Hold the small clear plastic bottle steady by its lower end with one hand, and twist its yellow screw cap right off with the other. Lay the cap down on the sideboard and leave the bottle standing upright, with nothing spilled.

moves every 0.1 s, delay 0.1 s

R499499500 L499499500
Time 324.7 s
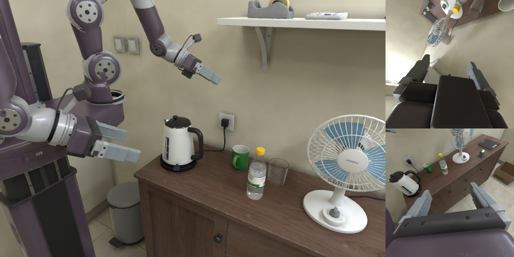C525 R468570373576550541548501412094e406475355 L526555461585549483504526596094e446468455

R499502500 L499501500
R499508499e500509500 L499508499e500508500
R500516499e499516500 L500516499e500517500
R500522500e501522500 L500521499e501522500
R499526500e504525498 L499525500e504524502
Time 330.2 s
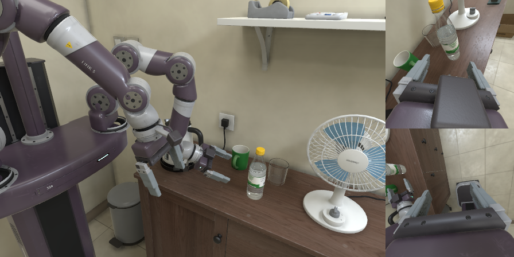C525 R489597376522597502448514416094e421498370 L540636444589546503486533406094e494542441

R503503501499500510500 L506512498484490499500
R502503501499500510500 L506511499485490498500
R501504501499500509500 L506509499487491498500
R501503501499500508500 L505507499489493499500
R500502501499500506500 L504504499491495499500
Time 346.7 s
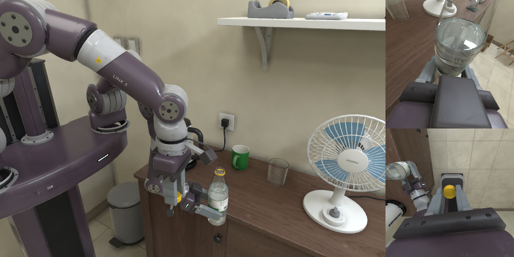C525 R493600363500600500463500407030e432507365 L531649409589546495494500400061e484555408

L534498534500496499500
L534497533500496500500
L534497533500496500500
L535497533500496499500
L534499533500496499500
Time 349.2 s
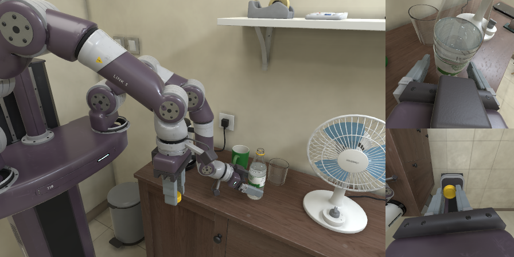C525 R493600364500600500463500407030e432507365 L567653444589545506507500400094e501560442

L467482497
L461479496
R498499501e500501500 L461476497e493476494
R500500511500497498500 L469467500500498502500
R502501523500493497500 L480458503499495504500
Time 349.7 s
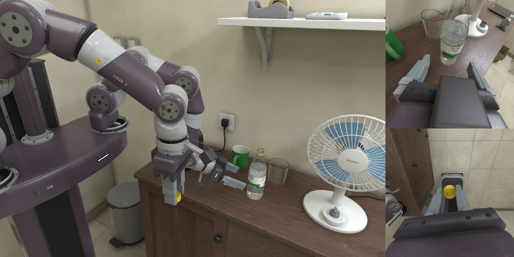C525 R493600365501600500465500406030e432507366 L548641443588547507508500400094e496546439

R502504536500491497500 L488453507499494505500
R503506545500492496500 L493452510499494505500
R503507548501492496500 L496452513498494505500
R503509549501492496500 L498451515498494505500
R503511548501492496500 L499452516499495505500
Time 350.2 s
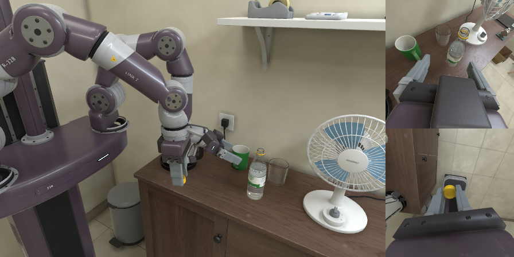C525 R496604389507600500480501402030e434509377 L544616449582556515519499402094e482517442

R502513548501491496500 L500452518499494505500
R502515547501492497500 L500454521499494506500
R502517547500492497500 L499455524499494506500
R502520545500492496500 L499458528498494505500
R502522543501491496500 L499462532498495505500
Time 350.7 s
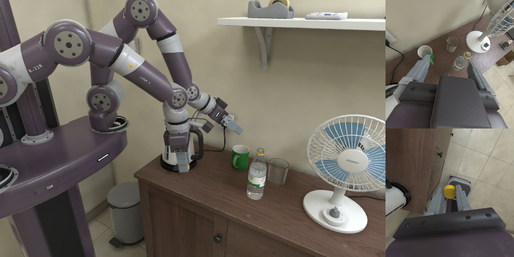C525 R498613415513599500496501400030e437517391 L544592462574564522529499404094e463498448

R501526543501491496500 L497470534499495505500
R502529541501492496500 L496479532499495504500
R502532538501492496500 L496487527499496503500
R503534535501492496500 L497494521500497503500
R503537531501492496500 L498497512
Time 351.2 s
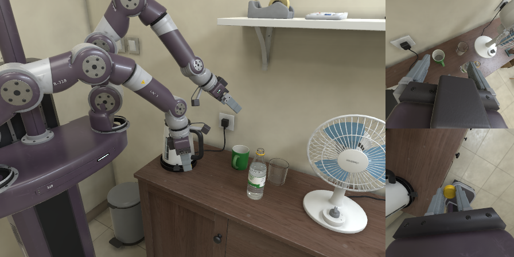C525 R500630437518598503512501401030e441533404 L542582478567570525536500407094e457492452

R504540528501491496500 L498498504
R505543523501491496500
R505544519501492496500
R505541514
R504538509
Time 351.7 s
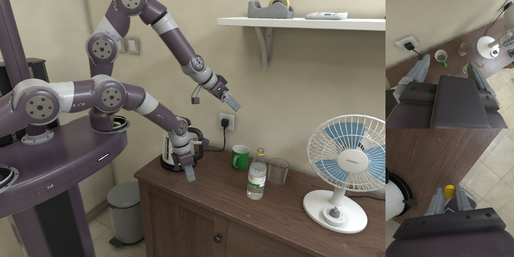C525 R502653449522597506525500403030e444556412 L542582479567570526536500407094e457492453

R504531505
R503524502
R501516500
R500512499500500499500
R500507499
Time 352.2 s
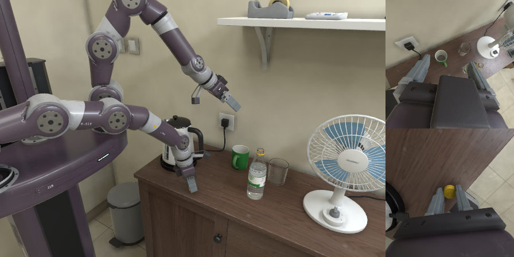C525 R504665451523597506525500403030e444569413 L542582479567570526536500407094e457492453

R499504499
R499502499
hold
hold
hold
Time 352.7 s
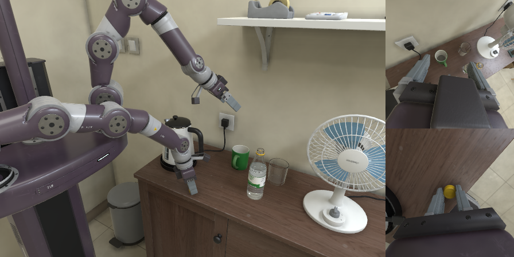C525 R504667451523597506525500403030e444571413 L542582479567570526536500407094e457492453

hold
hold
L498499498
hold
L499498499
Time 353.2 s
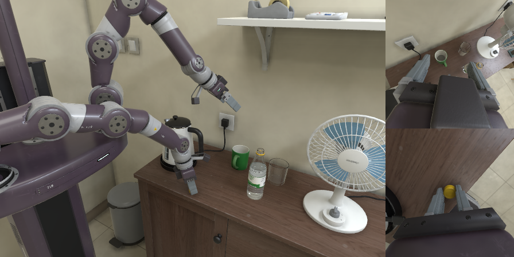C525 R504667451523597506525500403030e444571413 L542582479567570526536500407094e457492453

hold
hold
R499501500
R499502500
hold
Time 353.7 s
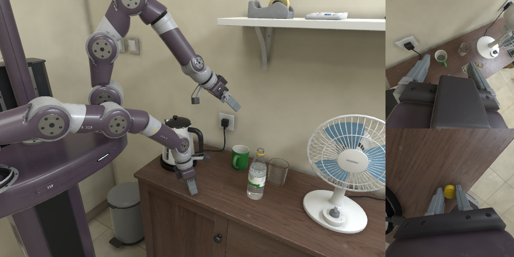C525 R504667451523597506525500403030e444571413 L542582479567570526536500407094e457492453

hold
hold
R499500499500500500526
R499498499
hold
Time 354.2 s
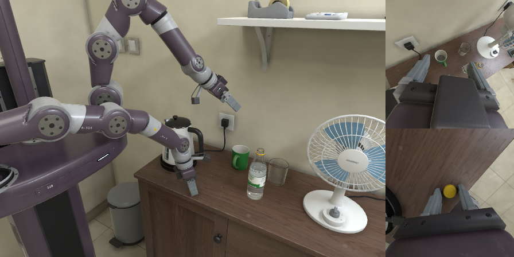C525 R504667451523597506525500403056e444571413 L542582479567570526536500407094e457492453

R498497500
R497494499
R497488499
R496475499
R495463498
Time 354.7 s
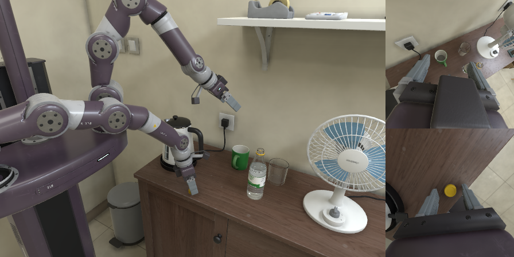C525 R503661451523597506525500403056e444564413 L542582479567570526536500407094e457492453

R494453498
R492451497
R493454498
R494463498
R496479499
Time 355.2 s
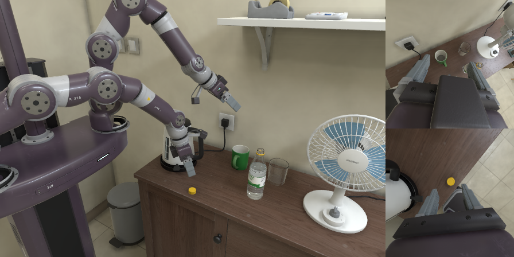C525 R501638450524597506525500403056e441543411 L542582479567570526536500407094e457492453

R498492499
hold
hold
hold
hold
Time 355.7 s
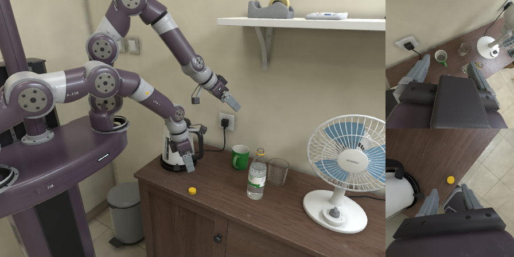C525 R500636450523597506525500403056e440541411 L542582479567570526536500407094e457492453

hold
hold
hold
hold
hold
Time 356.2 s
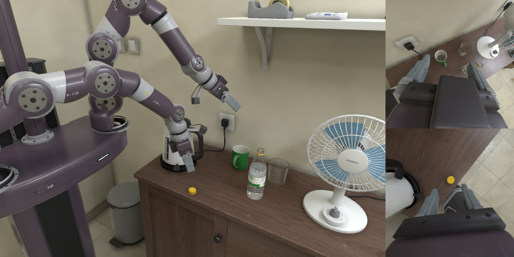C525 R500636450523597506525500403056e440541411 L542582479567570526536500407094e457492453

hold
hold
hold
hold
hold
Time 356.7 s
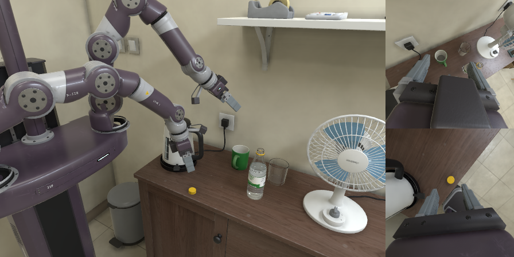C525 R500636450523597506525500403056e440541411 L542582479567570526536500407094e457492453

done
